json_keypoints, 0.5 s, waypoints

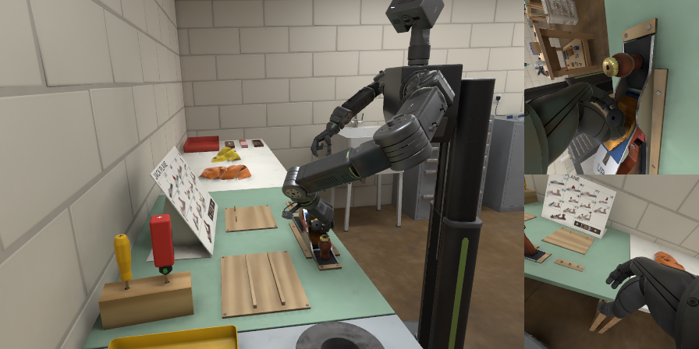R 348 -282 1027, -3 38 -93, 100 9 0, 32, tips 12 17 104, 20 62 105, 5 62 106, -8 34 56, -18 34 49. L 372 247 920, 19 -69 -70, 93 -10 34, 29, tips 14 -18 105, 21 -59 106, 6 -61 106, -9 -36 47, -18 -35 43. Base. Camera 381 1232 1357, 15 -95 -27, -99 -14 -3
{"right": {"points": [351.7, -326.9, 1138.1, 321.5, -284.1, 1027.0, 373.7, -279.6, 1026.9], "thumb": [12.5, 16.7, 104.3], "index": [19.8, 61.6, 105.3], "middle": [5.1, 61.7, 105.6], "ring": [-8.4, 34.2, 55.5], "little": [-18.5, 33.7, 49.3]}, "left": {"points": [350.1, 329.3, 1004.9, 395.2, 244.5, 928.9, 349.3, 249.4, 912.0], "thumb": [13.5, -18.3, 104.8], "index": [20.8, -59.2, 105.6], "middle": [5.6, -60.8, 105.8], "ring": [-8.6, -36.2, 46.7], "little": [-18.3, -35.1, 43.0]}, "base": [0.0, 0.0, 0.000]}

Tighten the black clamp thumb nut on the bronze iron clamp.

{"right": {"points": [351.4, -327.4, 1137.9, 321.1, -284.5, 1026.9, 373.7, -280.0, 1026.8], "thumb": [11.7, 16.4, 104.3], "index": [19.8, 61.1, 105.3], "middle": [5.0, 61.6, 105.5], "ring": [-8.4, 34.2, 55.6], "little": [-18.0, 33.4, 48.4]}, "left": {"points": [349.7, 328.9, 1006.2, 400.7, 256.0, 920.2, 342.7, 238.1, 922.4], "thumb": [12.5, -12.5, 104.7], "index": [19.8, -65.6, 105.6], "middle": [5.6, -65.9, 105.7], "ring": [-8.7, -34.2, 51.7], "little": [-18.3, -33.1, 47.0]}}
